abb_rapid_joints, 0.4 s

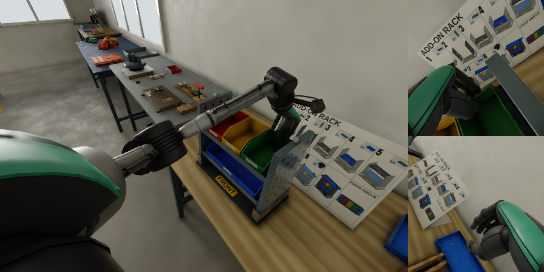R joints -13 40 32 131 63 -66 -8, 427 -340 315, 37 12 -92, 88 28 39, 22, tips 15 28 125, 21 65 126, 4 65 125, -13 65 121, -27 67 109. L joints 61 21 -44 75 46 -85 12, 595 110 245, -19 7 -98, -91 36 20, 0, tips 15 -39 124, 22 -53 125, 4 -53 125, -12 -50 122, -28 -50 109. Torso joints 365. Base. Head 36 38. Camera 82 50 634, 63 46 -63, 58 -81 -2
T_ROB_R: MoveAbsJ [-12.7,40.4,32.3,131.1,63.1,-66.2,-8.1], vmax, fine, tool0;
T_ROB_R: g_MoveTo 21.7;
T_ROB_R: Set_thumb [14.7,28.3,124.6];
T_ROB_R: Set_index [20.6,65.1,125.5];
T_ROB_R: Set_middle [3.8,64.8,125.0];
T_ROB_R: Set_ring [-12.9,65.4,121.3];
T_ROB_R: Set_little [-27.4,67.2,109.1];
T_ROB_L: MoveAbsJ [60.5,21.2,-44.3,74.6,45.9,-84.8,12.3], vmax, fine, tool0;
T_ROB_L: g_MoveTo 0.0;
T_ROB_L: Set_thumb [15.3,-38.8,124.2];
T_ROB_L: Set_index [21.7,-52.6,125.4];
T_ROB_L: Set_middle [4.4,-52.7,124.6];
T_ROB_L: Set_ring [-12.3,-49.9,122.1];
T_ROB_L: Set_little [-27.8,-50.2,109.1];
Set_torso [365.3];
Set_base [0.0,0.0,0.0];
Set_head [35.5,37.9];

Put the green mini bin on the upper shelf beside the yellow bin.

T_ROB_R: MoveAbsJ [-12.6,40.5,32.2,130.9,63.1,-66.2,-8.1], vmax, fine, tool0;
T_ROB_R: Set_thumb [14.7,28.4,124.5];
T_ROB_R: Set_index [20.2,65.0,125.6];
T_ROB_R: Set_middle [3.8,64.3,125.0];
T_ROB_R: Set_little [-27.7,67.7,109.1];
T_ROB_L: MoveAbsJ [60.9,20.4,-44.5,72.8,46.0,-84.8,11.8], vmax, fine, tool0;
T_ROB_L: Set_thumb [15.5,-55.1,118.1];
T_ROB_L: Set_index [20.2,-41.8,120.7];
T_ROB_L: Set_middle [4.4,-51.5,124.1];
T_ROB_L: Set_ring [-12.4,-47.9,121.1];
T_ROB_L: Set_little [-27.7,-50.7,109.1];
Set_base [0.0,0.1,0.0];
